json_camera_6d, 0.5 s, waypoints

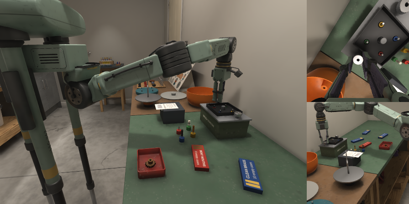R 329 -24 780, 2 94 35, -71 26 -65, 25. Base. Camera 382, -2 -94 -35
{"arm": {"position": [0.329, -0.024, 0.780], "rotation": [0.699, 0.239, -0.674, -0.714, 0.258, -0.650], "gripper": 0.025}, "base": [0.000, 0.000, 0.000]}

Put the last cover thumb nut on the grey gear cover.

{"arm": {"position": [0.329, -0.024, 0.779], "rotation": [-0.315, 0.332, -0.889, -0.949, -0.090, 0.302], "gripper": 0.000}, "base": [0.000, 0.000, 0.000]}
